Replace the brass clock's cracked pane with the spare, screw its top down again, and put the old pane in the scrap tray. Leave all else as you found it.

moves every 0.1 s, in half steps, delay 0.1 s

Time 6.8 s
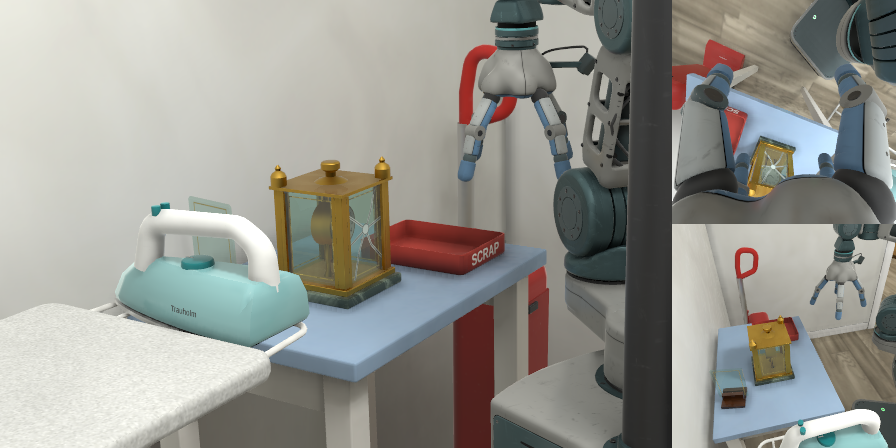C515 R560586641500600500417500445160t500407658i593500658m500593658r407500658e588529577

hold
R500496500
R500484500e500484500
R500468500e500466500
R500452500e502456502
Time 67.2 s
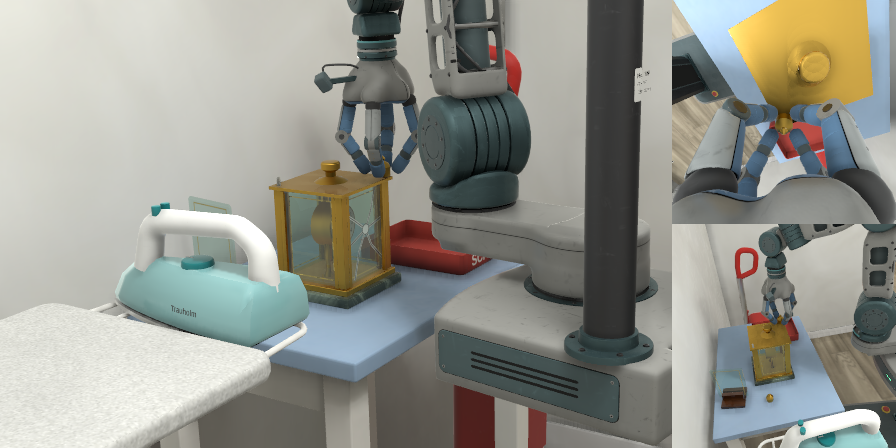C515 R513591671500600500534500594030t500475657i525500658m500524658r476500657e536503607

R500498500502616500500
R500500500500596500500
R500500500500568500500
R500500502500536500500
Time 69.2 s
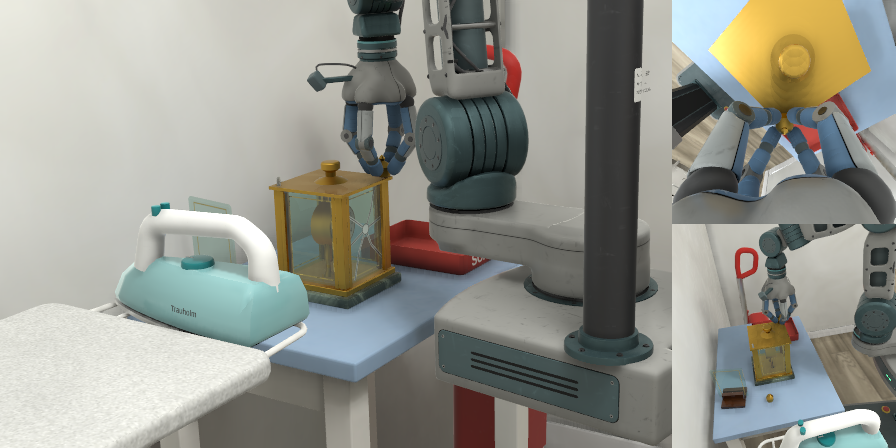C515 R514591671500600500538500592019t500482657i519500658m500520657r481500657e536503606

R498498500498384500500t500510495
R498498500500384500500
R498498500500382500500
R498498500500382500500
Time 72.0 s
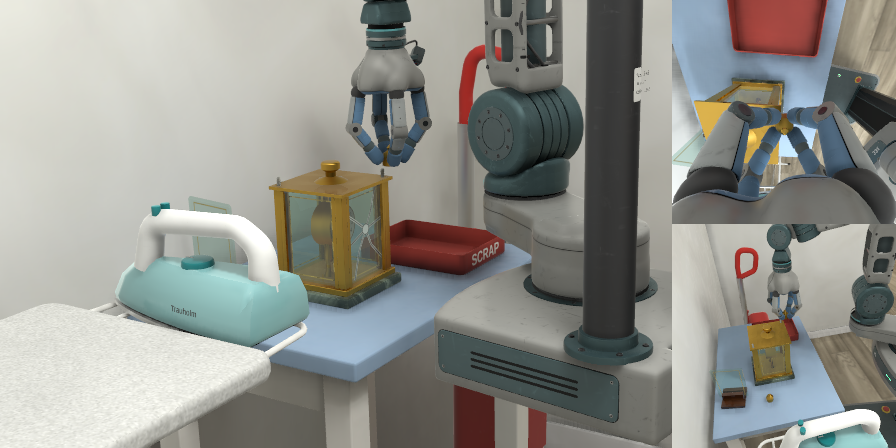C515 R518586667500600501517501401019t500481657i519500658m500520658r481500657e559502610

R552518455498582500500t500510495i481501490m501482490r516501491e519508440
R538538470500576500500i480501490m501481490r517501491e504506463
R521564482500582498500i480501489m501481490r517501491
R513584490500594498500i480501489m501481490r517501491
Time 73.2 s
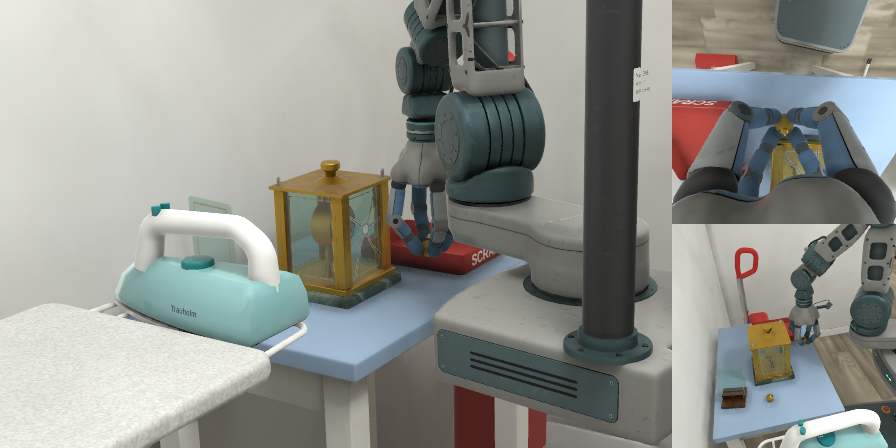C515 R530621656500600499402500480019t500482656i519500657m500519657r481500657e544502610

R500554500i481501490m502481490r517501491e471512549
R500544500i481501490m502481490r517501491e476514538
R500532500i481501490m502481490r517501491e484512525
R500522500i481501490m502481490r517501491e489510518
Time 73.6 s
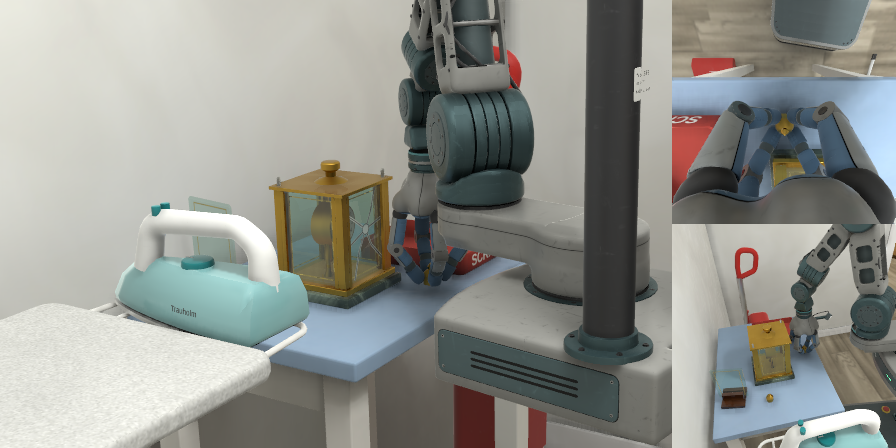C515 R530632657500600499401500483019t500482656i519500657m500519657r481500657e538505620

R500514500t500508497i483501492m502484492r514501493
Rt500506498i486501494m502486494r511501495
Ri486501493m502486493r511501494
Rt500508496i484501492m502485492r513501493
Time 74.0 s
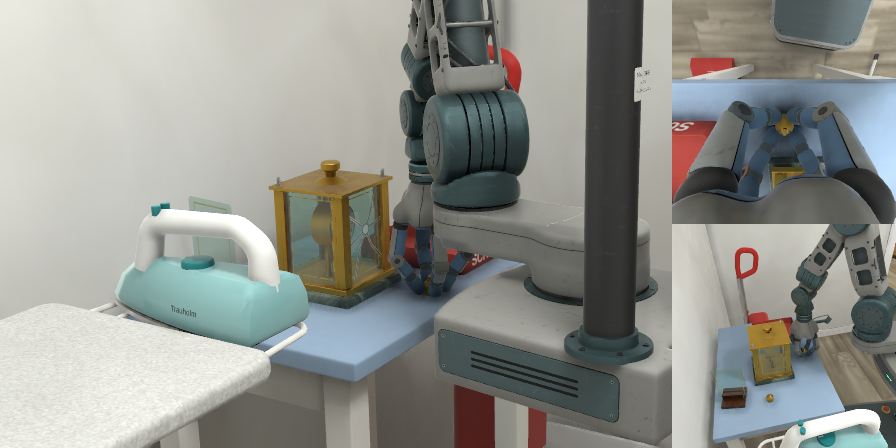C515 R530635657500600500401500483019t500482657i519500658m500519657r481500657e536507623

Rt500509496i482501491m502483491r515501493
Rt500505498i490501496m501490496r509501497
Rt500501500i499500500m500499500r501500500
Rt500498500i502500500m500502500r498500500
Rt500496500i504500500m500504500r496500500
Rt500490500i510500500m500509500r491500500
Rt500484500i518500499m500517499r484500500
Rt500488500i518500499m500518499r488500500
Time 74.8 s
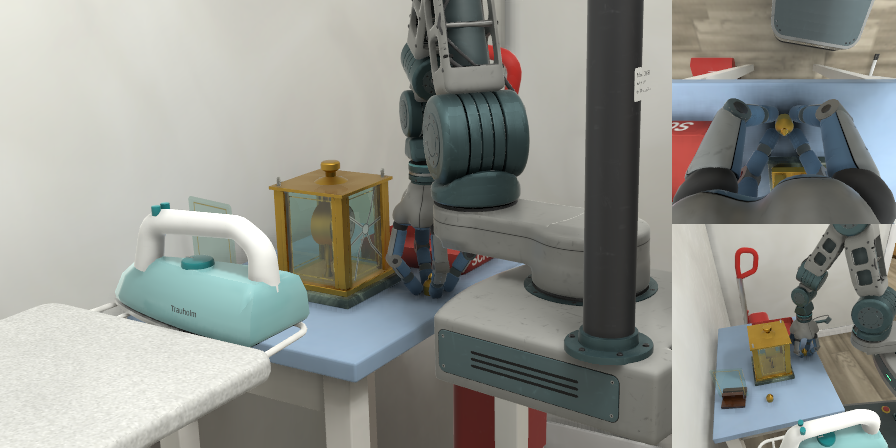C515 R530635657500600500401500483033t500474657i526500658m500526658r475500657e536507623

Ri511500499m500512499r492500500
Ri501500500m500502500r495500500
Rm500497500
hold
Ri498500500r499500500e493502493
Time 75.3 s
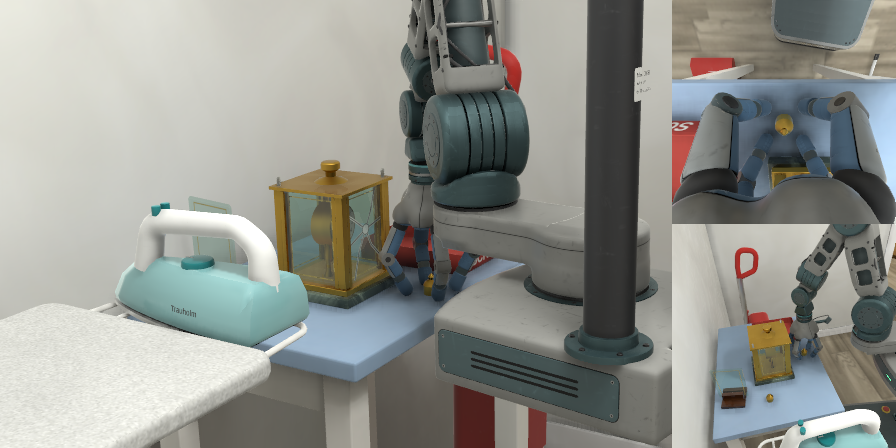C515 R530635657500600500401500483054t500464657i537500657m500538657r464500657e536507623

R500498502r501500500
Rm500499501
R500490502
R500474500e497492466
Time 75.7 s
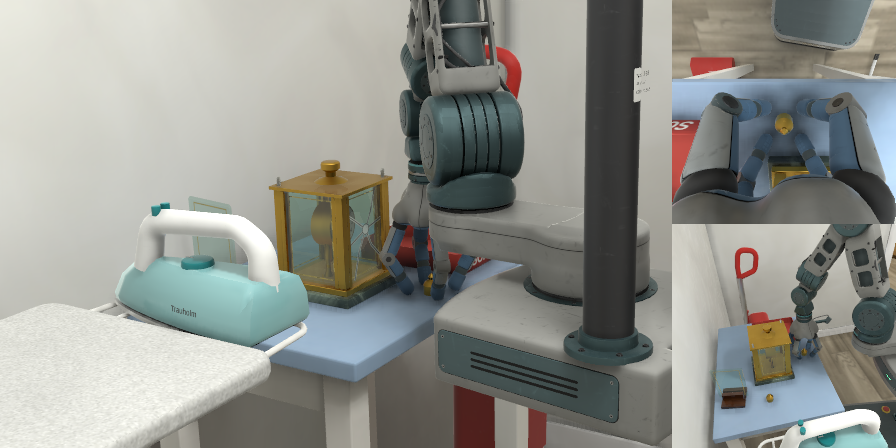C515 R530635657500600500401500483052t500464657i536500657m500536657r463500657e535507622

R500450498e492488440
R500426498e493484420
R498406500e498482413
R496396501e503486416
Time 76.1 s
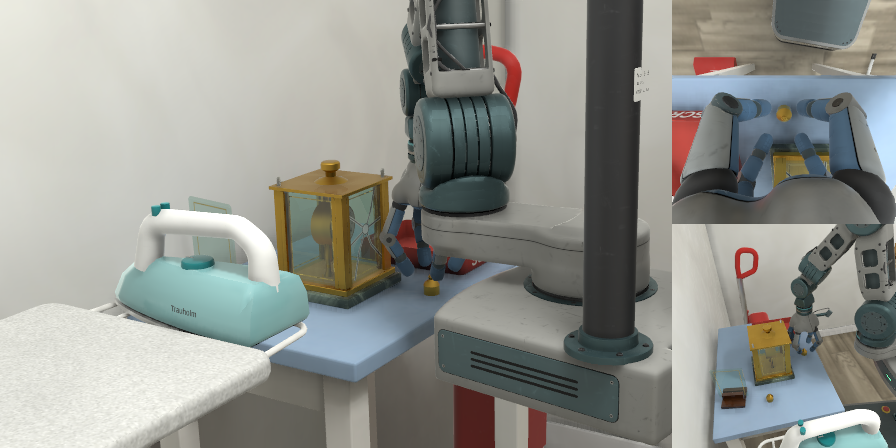C515 R530625657500600500401500483052t500464657i536500657m500535658r464500657e534504610

R492392503e504490426
R488390504e504494439
R479392505e503498455
R469396509e501500471
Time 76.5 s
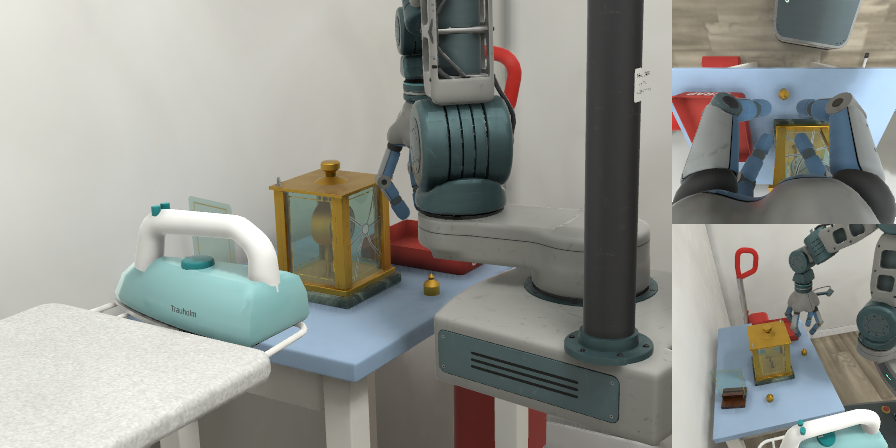C515 R529602657500600501401500483052t500464657i536500657m500535658r464500657e535502594

R456408513e498500490
R444426517
R429450522
R413474526
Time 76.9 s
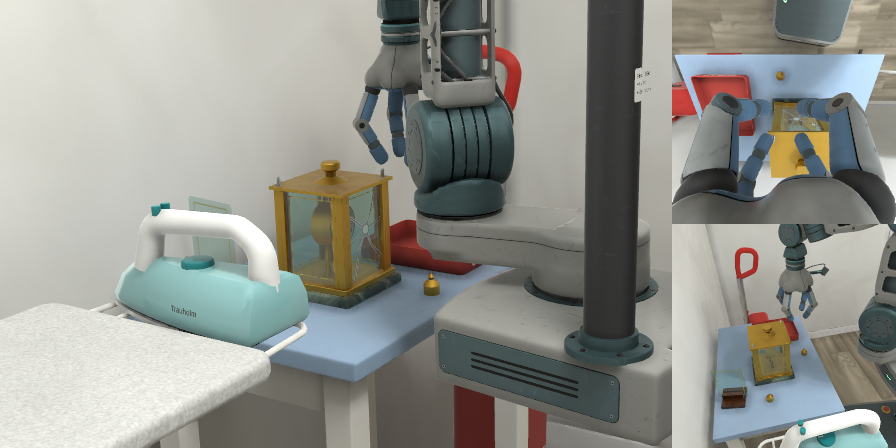C515 R520583660500600500401500483052t500464657i536500657m500535658r464500657e534502590

R401490528
R395498529
R411500527
R448502517
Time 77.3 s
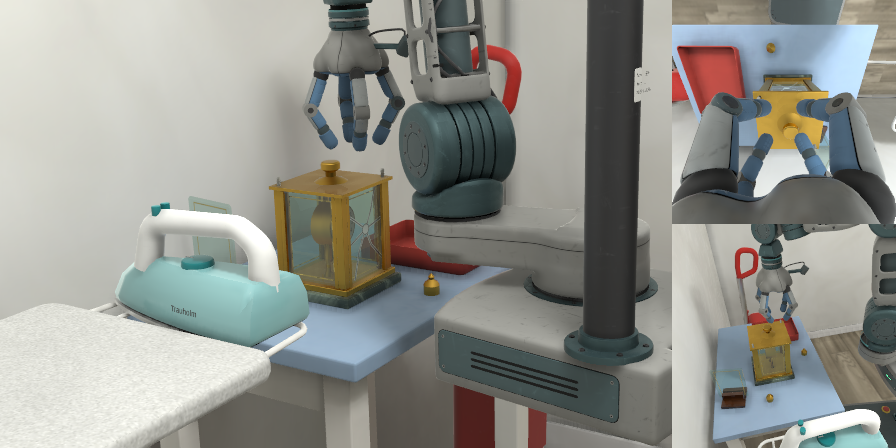C515 R501579665501600500401501483052t500464657i536500657m500535658r464500657e529503600

R479502507
hold
hold
hold
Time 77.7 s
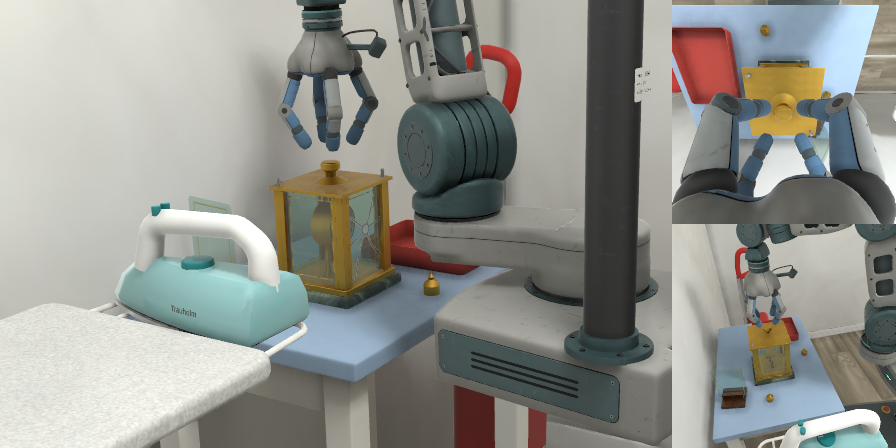C515 R494579668500600500401500483052t500464657i536500657m500535658r464500657e526505604

hold
hold
R500522500t500504500i496500500m500495500r504500500
R500542500
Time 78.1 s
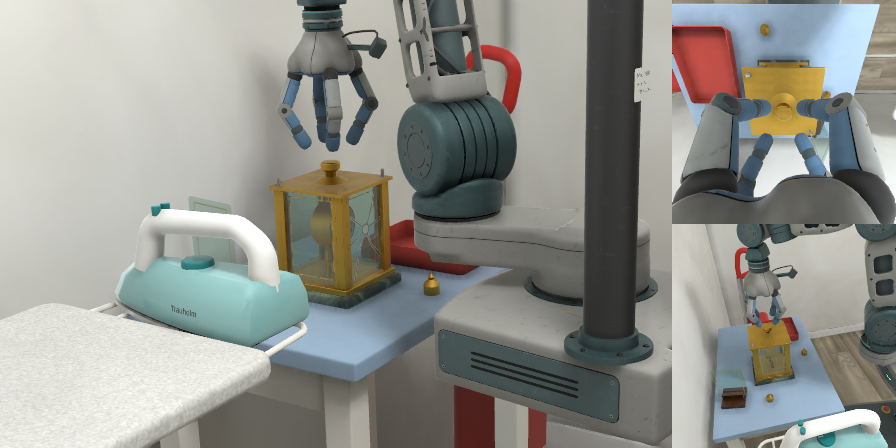C515 R494579668500600500401500483052t500464657i536500657m500535658r464500657e526505604

R500544500t500504500i496500500m500495500r504500500
R500532500t500504500i496500500m500495500r504500500
R502522500t500504500i496500500m500495500r504500500
R502518500t500504500i496500500m500495500r504500500
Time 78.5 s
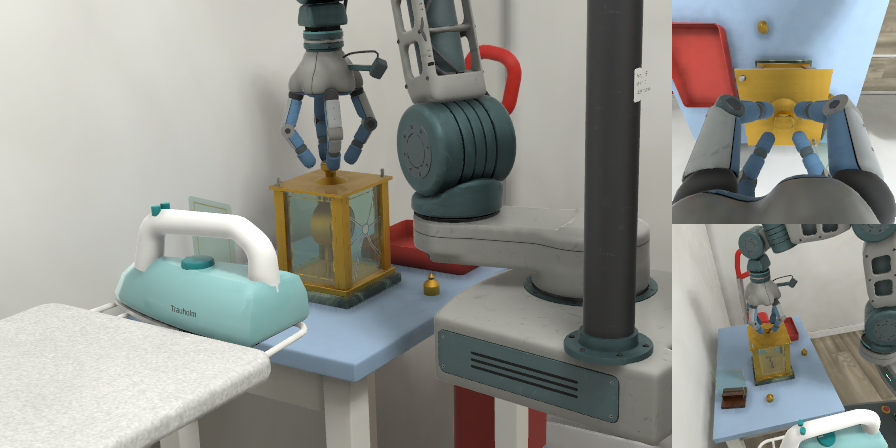C515 R494587668500600500401500483041t500469657i531500657m500530658r468500657e525505605

R500510500t500504500i496500500m500495500r504500500
Rt500504500i496500500m500495500r504500500
Rt500504500i496500500m500495500r504500500
Rt500504500i496500500m500494499r504500500
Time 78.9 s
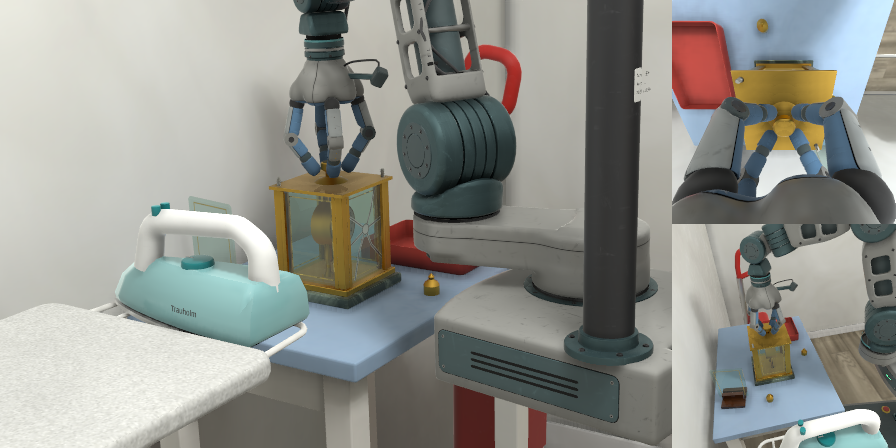C515 R494589668500600500401500483030t500475657i526500657m500524658r473500657e525505606

Rt500504500i496500500m500499499r504500500
Rt500499500i496500500r504500500
Ri501500500r502500500
Rt500508496i490500495m500486494r510500495
Rt500516493i479500489m500476489r521500489
Rt500521490i471500483m500469483r529500483
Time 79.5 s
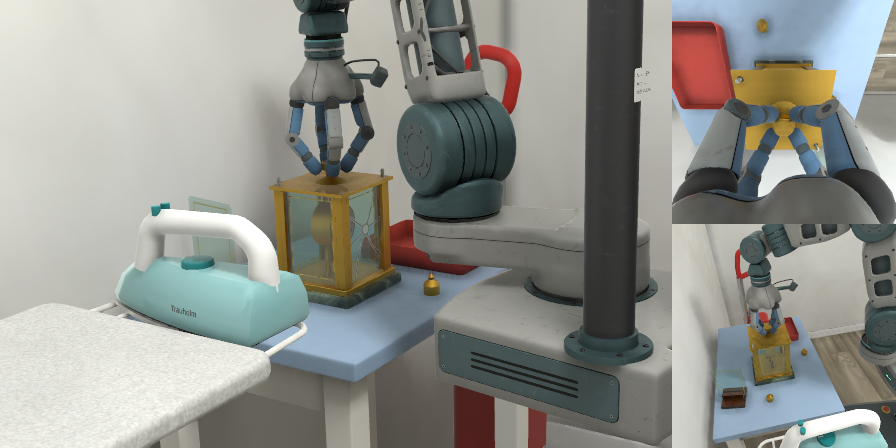C515 R494589668500600500401500483024t500477657i522500657m500521657r478500657e525505606

hold
Rt500519490r527500484
R500498500m500471482
R500488500
R500476500
R500464498
R499454492
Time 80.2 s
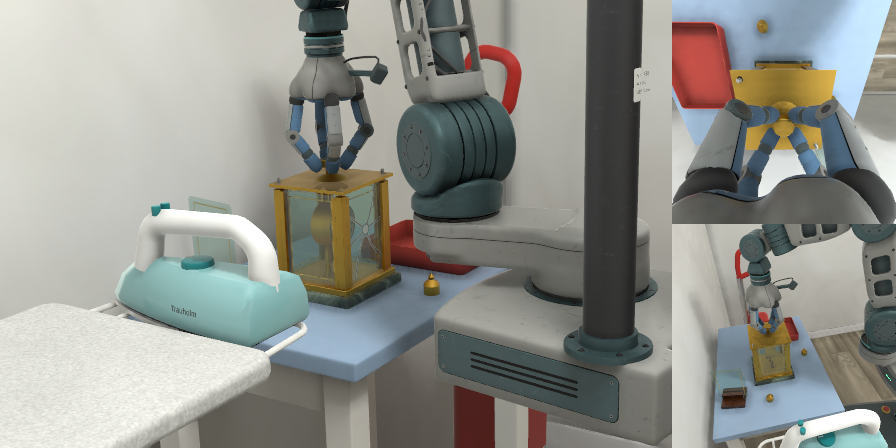C515 R494588668500600500401500483023t500478657i521500657m500520657r479500657e525505605

R493462471
R487474447
R483486420
R484490403
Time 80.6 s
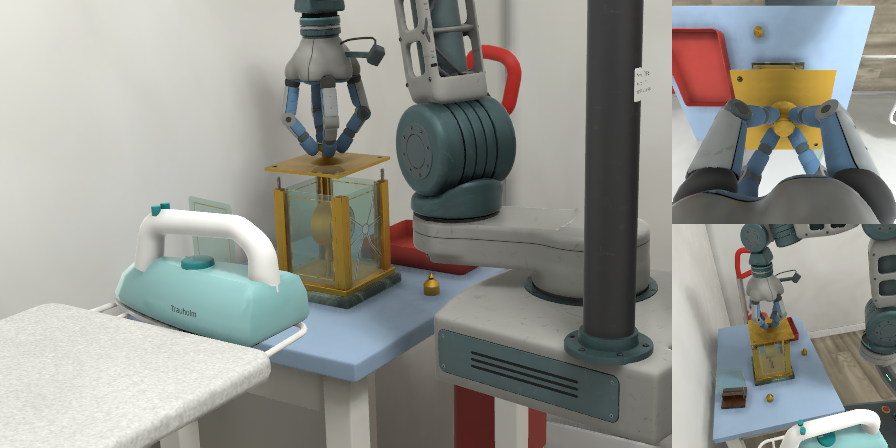C515 R492581662500600500401500483023t500478657i521500657m500520657r479500657e526504599

R485496397e513492415
R487504397500500500500
R489518405
R493532416
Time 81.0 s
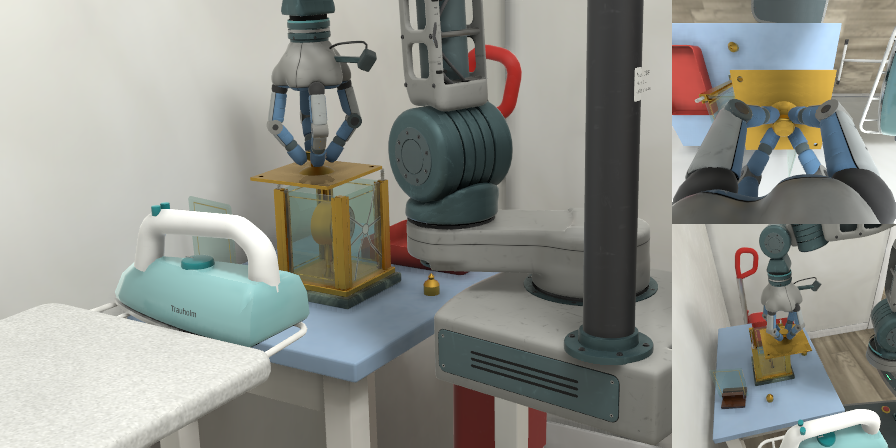C515 R489580641500600500401500483023t500478657i521500657m500520657r479500657e529502582

R497550434
R498566450
R499584468
R501594482
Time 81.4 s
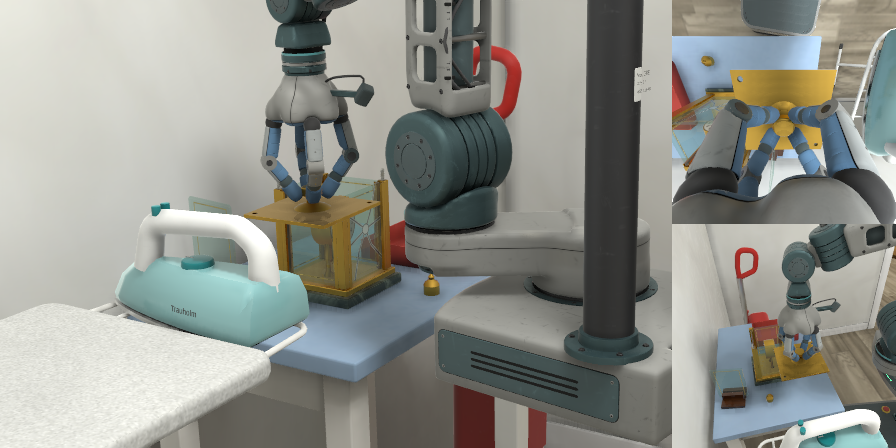C515 R487591626500600500401500483023t500478657i521500657m500520657r479500657e531502574

R501600492
R500598498
R500592502
R502580502
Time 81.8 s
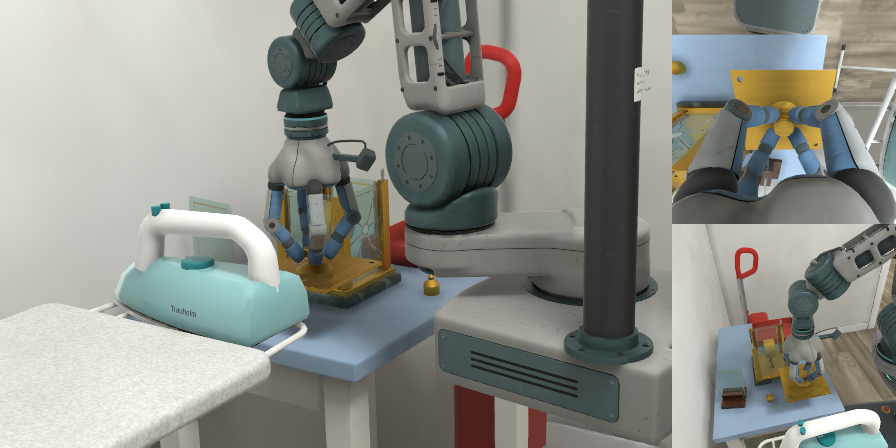C515 R487613623500600500401500483023t500478657i521500657m500520657r479500657e524503581

R502562502i473500484m500470481
R500544502
R500530500
R500522500
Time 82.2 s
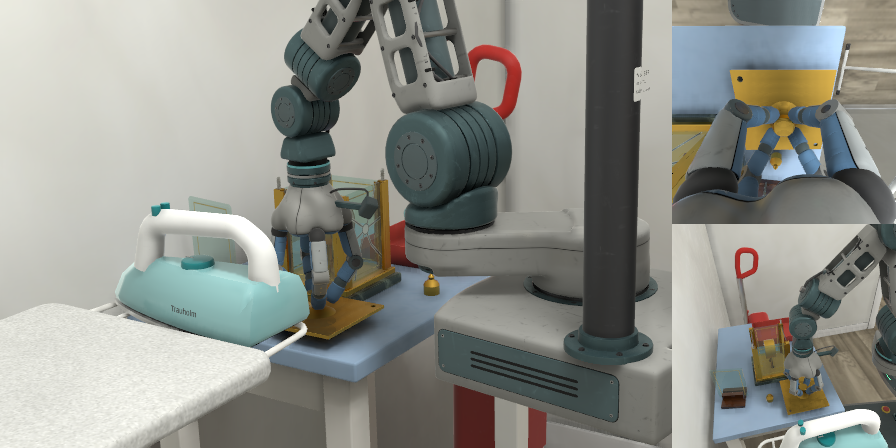C515 R487627624500600500401500483023t500478657i521500657m500520657r479500657e517505590

R502516500
R500510500
R500504500
hold
